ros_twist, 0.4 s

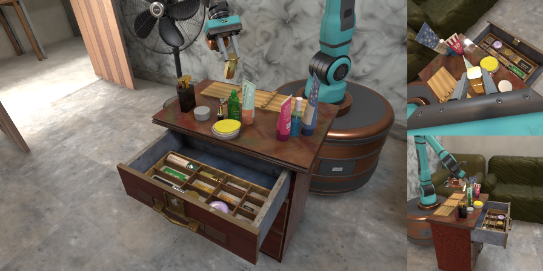R 637 -46 847, 20 59 -78, 95 -32 0, 30. Camera 1217 555 1152, -47 -65 -59, -77 63 -8

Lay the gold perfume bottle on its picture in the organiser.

twist: {linear: {x: 0.212, y: 0.062, z: -0.124}, angular: {x: -0.64, y: 0.08, z: 0.63}}
gripper: {position: 0.027}
